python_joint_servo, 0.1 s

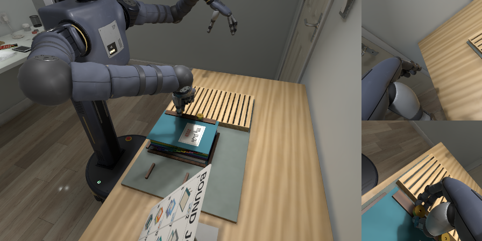R joints 105 50 -117 107 129 -51 -65, 444 -141 97, 0 -1 -100, -20 98 -1, 15, tips 15 32 124, 24 63 125, 5 61 125, -10 41 58, -21 41 52. L joints 59 62 -30 116 64 -97 37, 513 325 249, 0 0 -100, -100 0 0, 96, tips 15 12 123, 21 -106 124, 4 -106 125, -12 -107 122, -28 -104 102. Torso joints 635. Base. Camera 634 -723 578, -23 72 -65, 96 29 -2
right.servo_j([1.831, 0.875, -2.043, 1.871, 2.254, -0.895, -1.127])
right.gripper.move(0.015)
right.move_thumb(0.015, 0.032, 0.124)
right.move_index(0.024, 0.063, 0.125)
right.move_middle(0.005, 0.061, 0.125)
right.move_ring(-0.010, 0.041, 0.058)
right.move_little(-0.021, 0.041, 0.052)
left.servo_j([1.033, 1.077, -0.520, 2.021, 1.125, -1.693, 0.644])
left.gripper.move(0.096)
left.move_thumb(0.015, 0.012, 0.123)
left.move_index(0.021, -0.106, 0.124)
left.move_middle(0.004, -0.106, 0.125)
left.move_ring(-0.012, -0.107, 0.122)
left.move_little(-0.028, -0.104, 0.102)
torso.move(0.635)
base.move(0.000, 0.000, 0.000)

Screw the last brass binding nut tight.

right.servo_j([1.957, 0.921, -2.191, 2.021, 2.046, -0.636, -0.659])
right.gripper.move(0.000)
right.move_thumb(0.018, 0.056, 0.115)
right.move_index(0.021, 0.049, 0.120)
right.move_middle(0.005, 0.051, 0.121)
right.move_ring(-0.011, 0.042, 0.057)
right.move_little(-0.021, 0.042, 0.050)
left.servo_j([1.034, 1.077, -0.520, 2.019, 1.125, -1.693, 0.643])
